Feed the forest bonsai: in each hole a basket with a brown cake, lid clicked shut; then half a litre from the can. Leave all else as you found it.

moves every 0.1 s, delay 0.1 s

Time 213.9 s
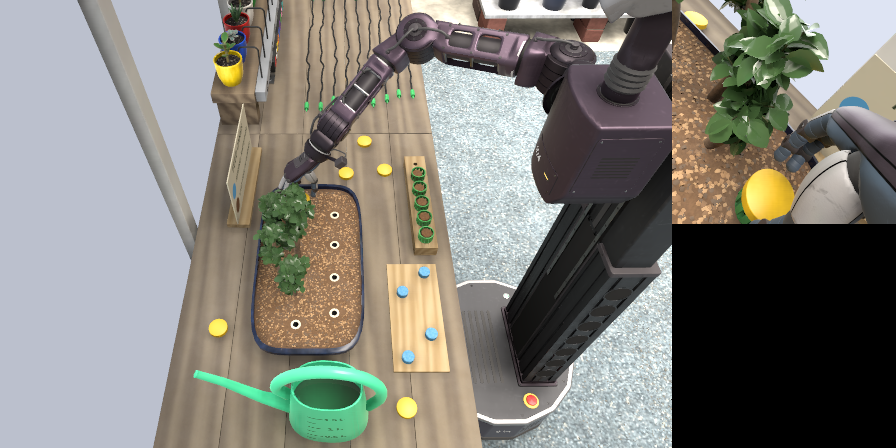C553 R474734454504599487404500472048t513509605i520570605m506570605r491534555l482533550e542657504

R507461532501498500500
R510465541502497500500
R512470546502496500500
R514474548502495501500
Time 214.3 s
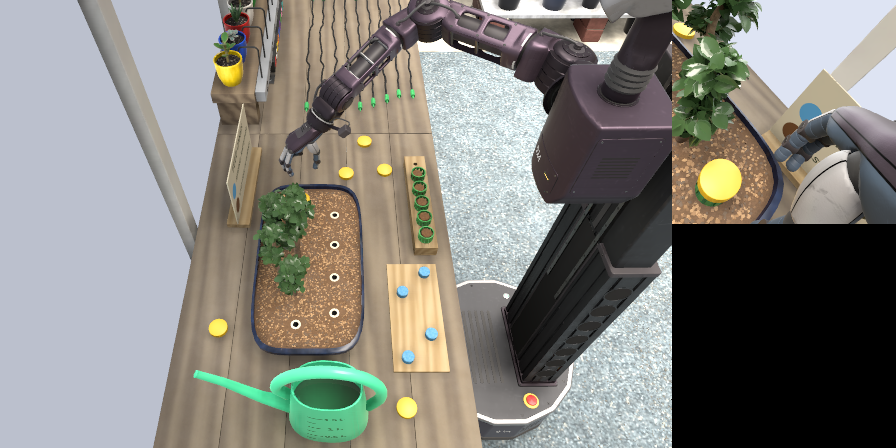C553 R476720469503599489405500469049t513509605i519570605m506570605r491534555l482533550e550651517

R517482548502490501500
R520488546503486501500
R522498538503482501500
R522506530502480501500
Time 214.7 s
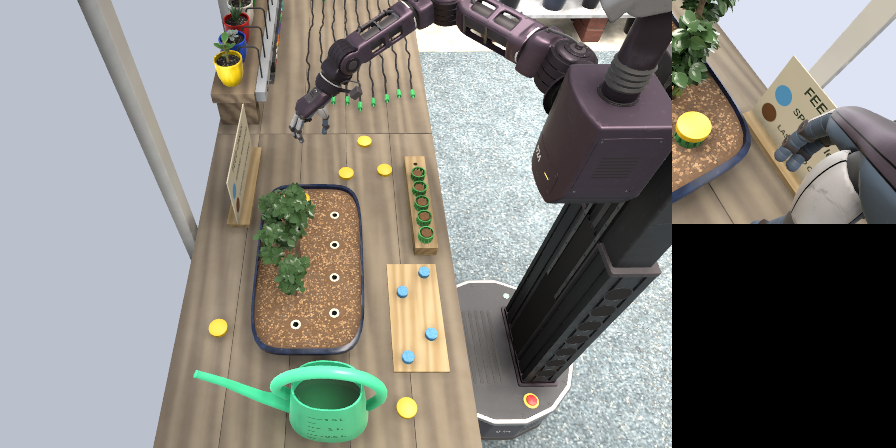C553 R483713488503600492411499455049t513509605i519570605m506570605r491534555l482533550e562652528

R524514524502480500500
R526519522502480501500
R529524524502481501500
R532528528502482501500e521513511
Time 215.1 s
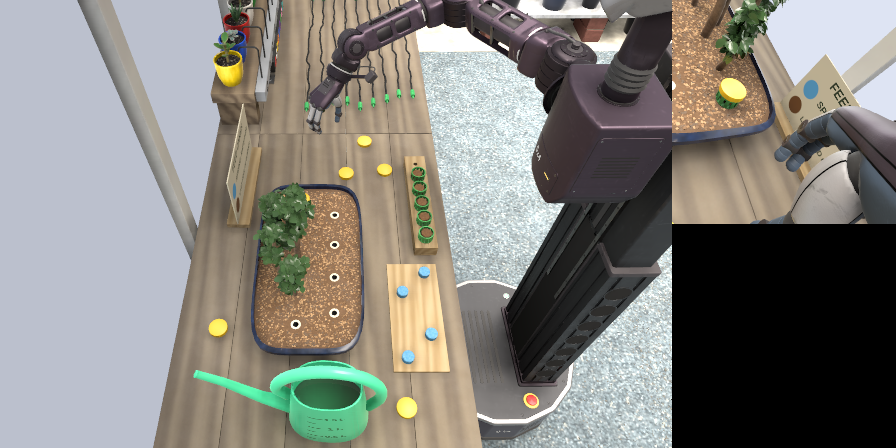C553 R492719499503600496426499433049t513509605i519570605m506570605r491534555l482533550e570659533

R534531531502484501500e520511510
R534532532502487502500
R533533532502490502500
R531533532502491502500
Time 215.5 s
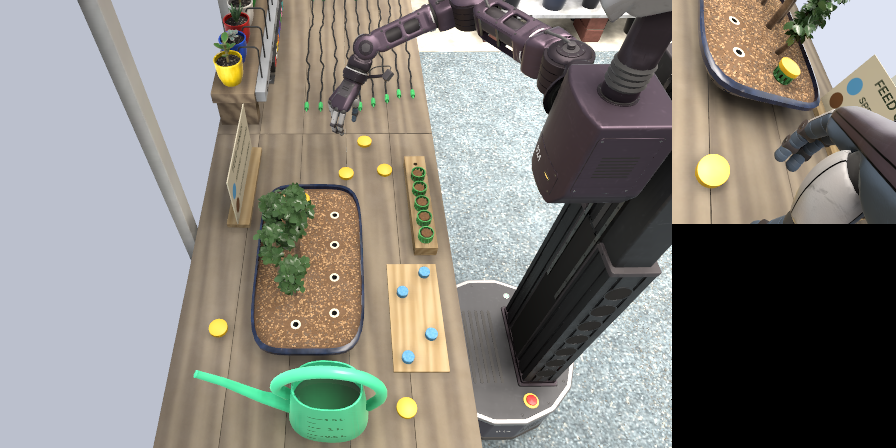C553 R505732512502600498441500419049t513509605i519570605m506570605r491534555l482533550e578663538

R526532528501493501500
R520529523501494501500
R513522516501495501500
R509516510
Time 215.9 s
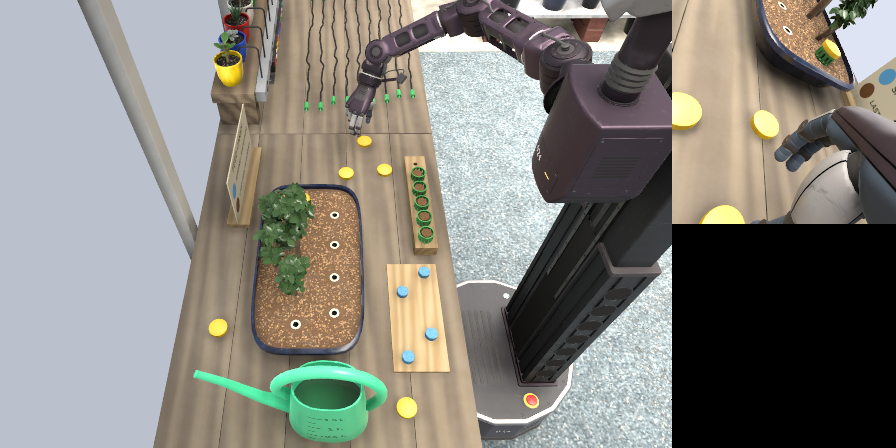C553 R515744523500600500449500414049t513509605i519570605m506570605r491534555l482533550e581668538

R504508504501498500500
hold
hold
hold
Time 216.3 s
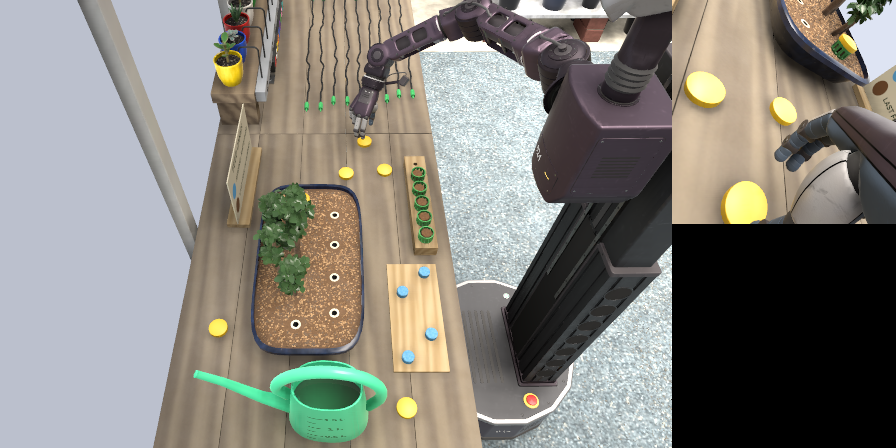C553 R516748525500600500452500412049t513509605i519570605m506570605r491534555l482533550e581669538

R500509499
R500518499
R500523499
R499521499
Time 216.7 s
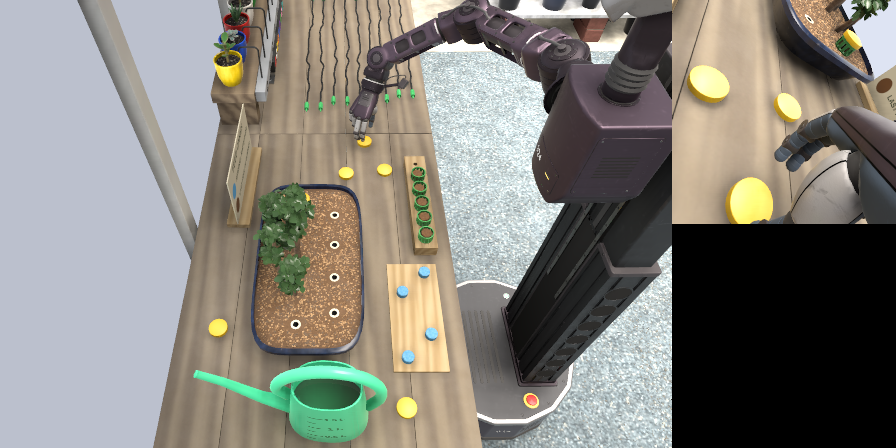C553 R516754526500600500452500412049t513509605i519570605m506570605r491534555l482533550e579673536

R500517499
R500512499500501500500
R501506499
hold
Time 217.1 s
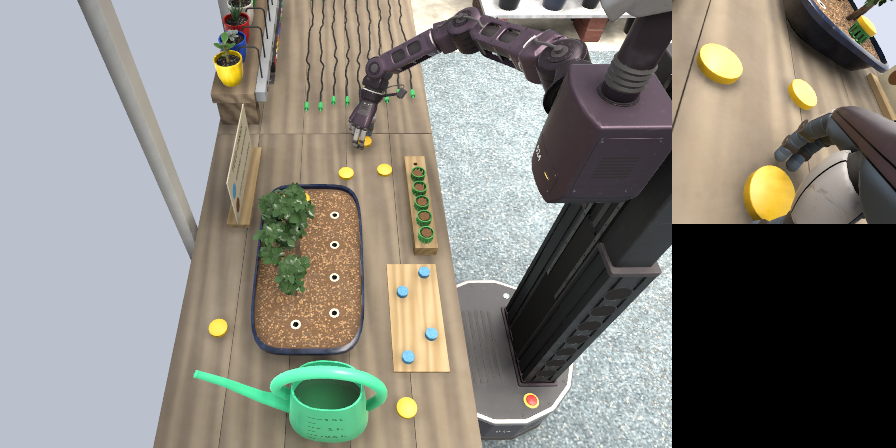C553 R516759525500600500451500413049t513509605i519570605m506570605r491534555l482533550e577677534

hold
Rt500505500i500495500m500495500
hold
Rt500505500m500495500
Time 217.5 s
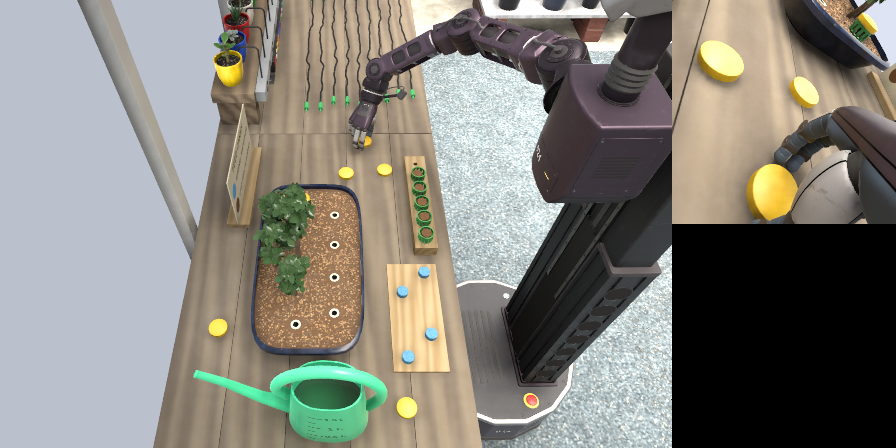C553 R516759525500600500451500413042t513512605i519567605m506567605r491534555l482533550e577677534

Rt500504500i500495500m500495500
Rt500504500i500495500m500495500
Rt500499500i500495500m500499500
Rt500502500i500499500m500498500
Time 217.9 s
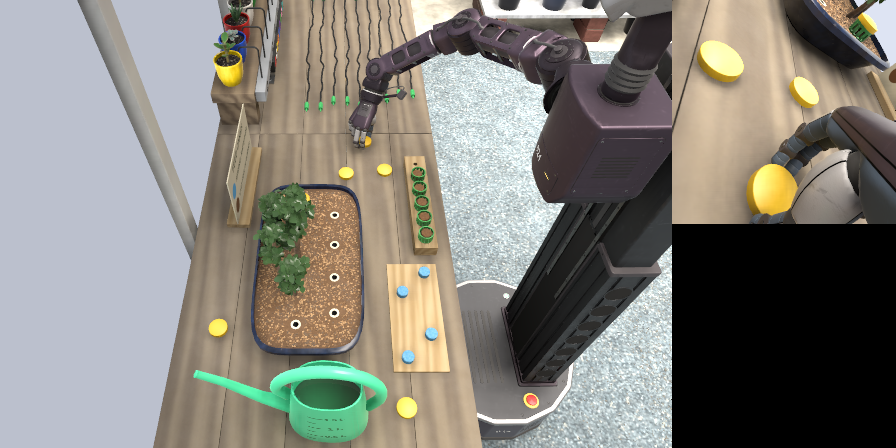C553 R516759525500600500451500413037t513513605i520563606m506564606r491534555l482533550e577677534

Rt501510498i500497499m499496498r500500499l500500499
Rt501517497i500495499m499493498r500500497l501500498
Rt501518496i499493498m500492497
Rt501517497i499491499m500490498l501501498
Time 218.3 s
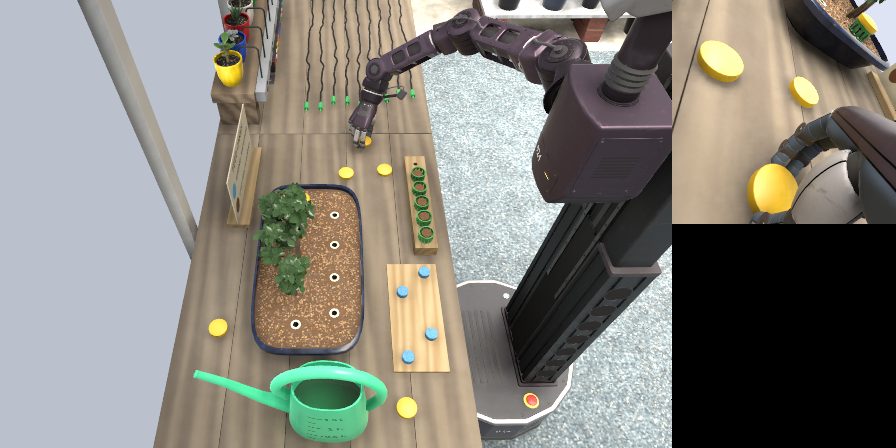C553 R516759525500600500451500413035t513515604i520562605m505563605r491534553l482533548e577677534

Rr500500498l501500498
Rr500500498
Ri499492498r500500498l500500498
hold
Rr500500498l500500498
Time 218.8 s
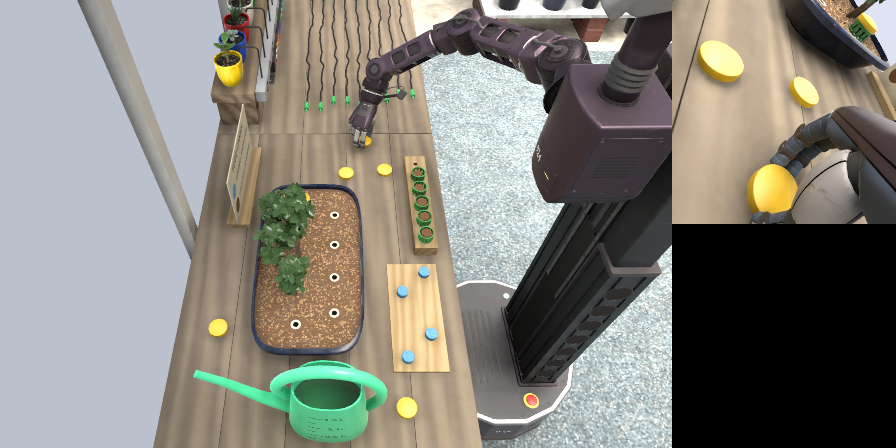C553 R516759525500600500451500413035t513515604i520561605m505563606r492534551l482533546e577677534

R501494499500498500500
R502484498500496500500
R507477492500490500500r500501498l500501499
R515476482500482500500
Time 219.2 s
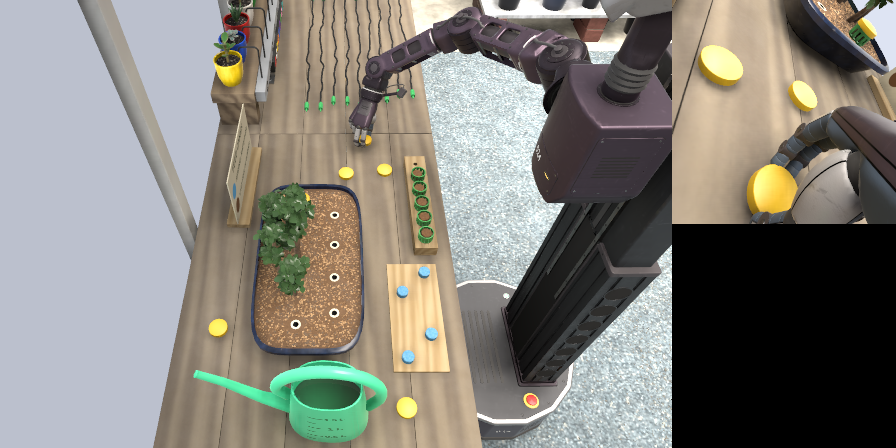C553 R516755525500600500454500411035t513515604i520561605m505563606r492534549l482533544e578674536

R522480472500475500500
R526483466500471500500
R529484463500470500500
R531483460500469500500
